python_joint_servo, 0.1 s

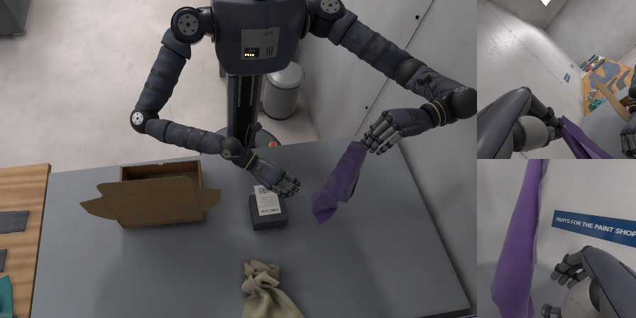R joints 46 36 -65 107 29 -22 55, 544 44 214, 19 69 -70, 75 36 56, 36, tips 15 21 124, 21 72 125, 4 72 125, -13 73 121, -28 75 109. L joints 78 44 -40 73 127 -78 -54, 586 180 497, 16 -60 -79, -4 79 -61, 0, tips 11 -49 123, 22 -49 125, 2 -50 126, -12 -47 121, -28 -49 109. Torso joints 798. Base. Camera 986 -212 1196, -49 9 -87, 14 99 3
right.servo_j([0.810, 0.622, -1.132, 1.873, 0.514, -0.376, 0.953])
right.gripper.move(0.036)
right.move_thumb(0.015, 0.021, 0.124)
right.move_index(0.021, 0.072, 0.125)
right.move_middle(0.004, 0.072, 0.125)
right.move_ring(-0.013, 0.073, 0.121)
right.move_little(-0.028, 0.075, 0.109)
left.servo_j([1.366, 0.759, -0.701, 1.281, 2.220, -1.365, -0.937])
left.gripper.move(0.000)
left.move_thumb(0.011, -0.049, 0.123)
left.move_index(0.022, -0.049, 0.125)
left.move_middle(0.002, -0.050, 0.126)
left.move_ring(-0.012, -0.047, 0.121)
left.move_little(-0.028, -0.049, 0.109)
torso.move(0.798)
base.move(0.000, 0.000, 0.000)

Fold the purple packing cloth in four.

right.servo_j([0.838, 0.620, -1.172, 1.872, 0.454, -0.337, 0.866])
left.move_thumb(0.020, -0.081, 0.106)
left.move_index(0.019, -0.029, 0.116)
left.move_middle(0.005, -0.039, 0.120)
